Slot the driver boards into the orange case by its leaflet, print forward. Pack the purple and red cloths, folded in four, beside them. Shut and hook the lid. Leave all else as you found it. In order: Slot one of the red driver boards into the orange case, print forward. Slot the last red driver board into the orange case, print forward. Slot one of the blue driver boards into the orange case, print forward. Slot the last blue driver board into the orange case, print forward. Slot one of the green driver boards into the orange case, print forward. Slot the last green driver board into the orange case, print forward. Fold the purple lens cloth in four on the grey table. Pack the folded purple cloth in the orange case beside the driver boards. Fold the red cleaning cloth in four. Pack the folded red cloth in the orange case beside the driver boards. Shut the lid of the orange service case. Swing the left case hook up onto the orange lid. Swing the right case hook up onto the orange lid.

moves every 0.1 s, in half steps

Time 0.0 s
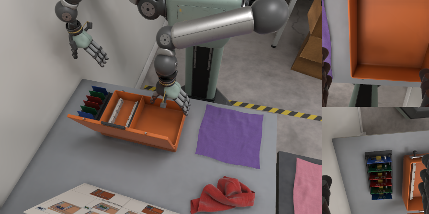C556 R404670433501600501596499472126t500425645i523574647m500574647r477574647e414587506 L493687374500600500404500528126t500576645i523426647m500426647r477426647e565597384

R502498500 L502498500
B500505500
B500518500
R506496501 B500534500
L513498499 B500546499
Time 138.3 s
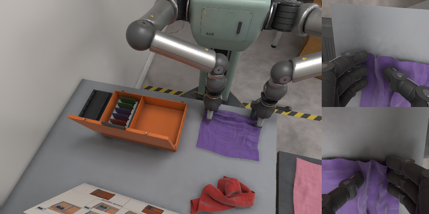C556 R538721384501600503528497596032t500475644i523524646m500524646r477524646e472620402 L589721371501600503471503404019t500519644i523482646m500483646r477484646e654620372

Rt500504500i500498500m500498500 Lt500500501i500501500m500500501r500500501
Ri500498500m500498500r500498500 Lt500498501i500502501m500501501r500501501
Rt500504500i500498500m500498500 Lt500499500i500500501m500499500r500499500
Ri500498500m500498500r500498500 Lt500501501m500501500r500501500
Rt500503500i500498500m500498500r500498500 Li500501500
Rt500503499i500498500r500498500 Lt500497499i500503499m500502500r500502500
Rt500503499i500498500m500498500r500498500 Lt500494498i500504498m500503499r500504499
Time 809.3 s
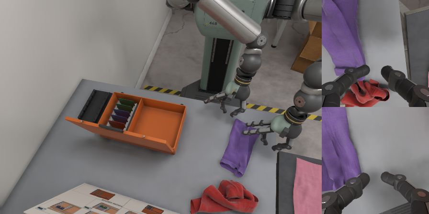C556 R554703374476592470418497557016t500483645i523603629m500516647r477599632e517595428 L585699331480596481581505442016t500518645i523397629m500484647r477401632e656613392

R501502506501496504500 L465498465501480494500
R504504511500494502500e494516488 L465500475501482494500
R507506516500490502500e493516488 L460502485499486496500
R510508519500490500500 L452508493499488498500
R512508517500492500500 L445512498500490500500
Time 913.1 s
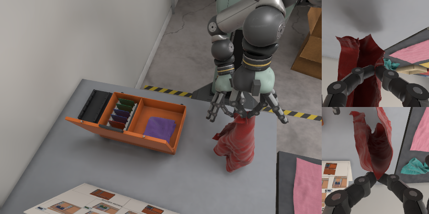C556 R547631329503596474599493484000t500494646i523577645m500508648r477589640e522571419 L552678356517570430597500523000t500509645i523411640m500493647r477412640e592579399

R501498502500502500500 L503498503500502500500r500504502e498492508
R499500504502504500500 L507496506502504500500r500505503e506484508
R499500506501506502500 L508492508504508501500i500503502r500503501
R499500506501510502500 L510492511504512501500i500504502r500503501
R497500503503514503500 L514490511506516501500r500503501
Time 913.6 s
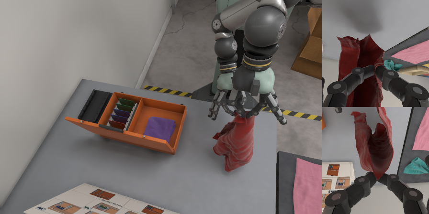C556 R547631329501597475598494480000t500494646i523577645m500508648r477589640e523571419 L553677357513571431598500518000t500508645i523417643m500493647r477417643e595575399

R497502505505516503500e530504495 L515488514508520502500i500501500r500505502
R497502505505516505500 L518486512508522502500i500502500r500505502
R494502507503520503500 L520484513510526500500i500502501
R492506508504522499500e519504498 L522484511513528499500i500503501
R488506507503524497500 L524484510511530498500
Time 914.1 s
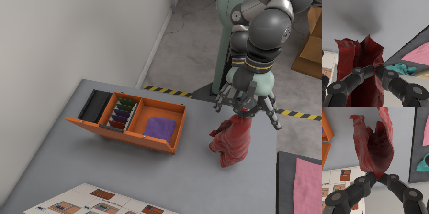C556 R545632330495598479593497463000t500494646i523577645m500508648r477589640e530571418 L557674360497577436600500495000t500508645i523421644m500493647r477422645e610568394

R488506509501524496500 L526482510511532498500
R489506510501524494500 L527482508511532496500
R489506510501524494500e494502499 L525480506511530496500e590490486
R488508509501524494500e494500501 L526480504511530496500e591494488
R488506509501524494500 L527482500511530496500e591502488
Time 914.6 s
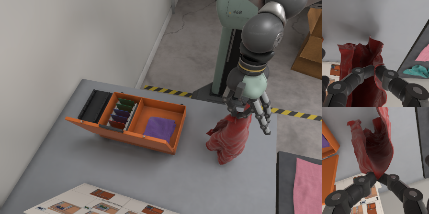C556 R542635331495598482582494443000t500494646i523577645m500508648r477589640e527571419 L564669362482583447594499466000t500508645i523422645m500493647r477422645e634565391

R488506509502526492500 L526482496511532496500e589506490
R489508510502524492500e488502499 L525482491510532494500
R488508509501524494500e487500501 L525484491508532492500
R487508511501524494500 L523482491508530492500
R487508511501524494500 L524482487508530494500
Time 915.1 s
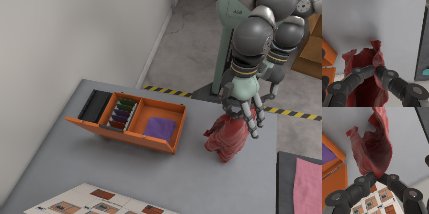C556 R539637333497599485566490425000t500494646i523577645m500508648r477589640e523571419 L571665360473589462580498440000t500508645i523422645m500493647r477422645e655566390

R487508511501524494500 L524482485508532494500
R488508509501526494500e487502501 L522482485506532491500
R488508509501526494500e489500504 L520482486506530491500
R487508511501524494500 L518484484506530491500
R487510511501524494500 L517484479505532489500
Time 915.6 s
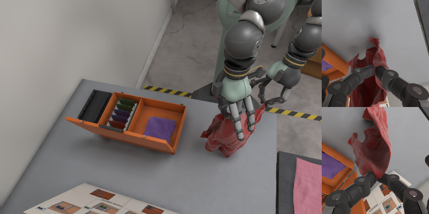C556 R536639335499599487546489412000t500493646i523577645m500508648r477589640e519571419 L577661356471593476559498420000t500508645i523422645m500493647r477422645e666569391

R487510511499524494500 L515484473503532488500
R485510511499524494500 L513484470502530490500
R485510511501524494500e485502501 L509484471502530490500e491510488
R489512512501524494500e489502502 L505482470503532488500e482516481
R489510512501524496500e485506501 L503486468501532488500e471508485
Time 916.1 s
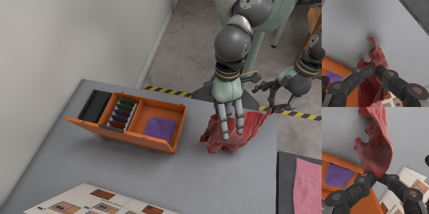C556 R532642337501599487524488404000t500493646i523577645m500508648r477589640e512572420 L580657347475596487533496406000t500508645i523422645m500493647r477422645e665570389

R487512511501526494500e480510497 L499486467500530490500
R485512511501526494500 L496486466498530489500
R487512513501524494500 L494486466499530487500e452504487
R489512514501524496500e483504504 L492486463499532487500e444506485
R487512511501524496500e485500505 L490488463498532489500e439504488
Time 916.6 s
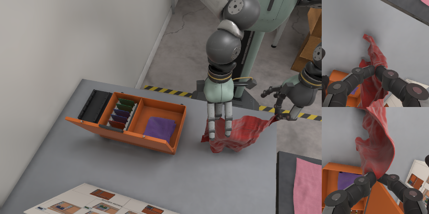C556 R529646339502599488500488401000t500493646i523577645m500508648r477589640e506573421 L580654337483598494504494400000t500508645i523422645m500493647r477422645e654570387

R489510512501524496500e483504502 L488488464498528491500e439506488
R491510510499522496500e484510500 L486490470498526491500e441508490
R492510508501518496500 L484490474496524493500e444508493
R492508508501514496500 L485492478496520493500e448512492
R494506509500512498500 L488492483497516495500e455512492
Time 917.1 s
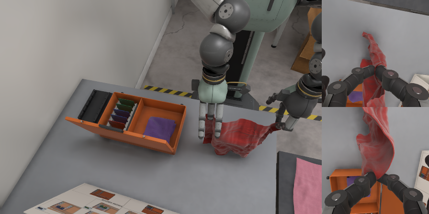C556 R527649341503599488481489402000t500493646i523577645m500508648r477589640e501574422 L577651328489599495479493402000t500508645i523422645m500493647r477422645e640571385

R496504507500510498500 L489494487499512496500
R499502506500508498500 L494496492499508498500
R499502504 L495498495499506498500
hold
hold
